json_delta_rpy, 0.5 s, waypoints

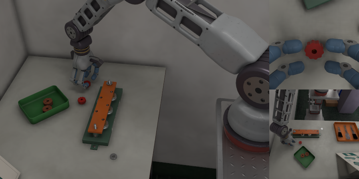R 819 -325 23, -1 1 -100, 33 94 1, 30, tips 18 -23 131, 18 23 130, -18 23 130, -18 -23 131. Base. Camera 441 735 972, 13 -73 -67, -99 -16 -2

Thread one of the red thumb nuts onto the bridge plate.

{"arm": {"position": {"x": -0.8, "y": 1.0, "z": -23.3}, "rotation": {"roll": -0.4, "pitch": -0.5, "yaw": 0.0}, "thumb": {"thumb_x": 0.0, "thumb_y": -0.5, "thumb_z": 0.7}, "index": {"index_x": 0.0, "index_y": -0.1, "index_z": 0.1}, "middle": {"middle_x": 0.0, "middle_y": 0.1, "middle_z": -0.1}, "ring": {"ring_x": 0.0, "ring_y": -0.1, "ring_z": -0.1}}, "base": {"forward": 0.1, "left": 0.0, "turn_left": 0.0}}
